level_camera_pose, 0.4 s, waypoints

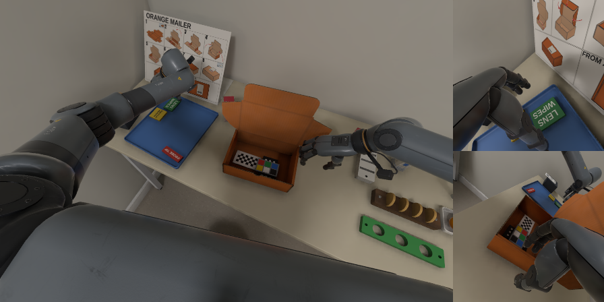R 283 537 263, 1 100 0, -93 0 36, 52, tips 16 13 124, 27 81 125, 6 82 125, -16 81 121. L -253 590 629, 1 100 0, 87 -1 -49, 95, tips 16 9 123, 29 -102 124, 6 -102 124, -13 -40 67. Base. Camera 671, 0 87 50, 100 0 0
R571634316501600500407500536052t500500500i500500500m500500500r500500500 L437647407501600500587499451095t500500500i500500500m500500500r500500500 B500500500

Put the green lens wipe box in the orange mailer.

L436653409501600500589500455094
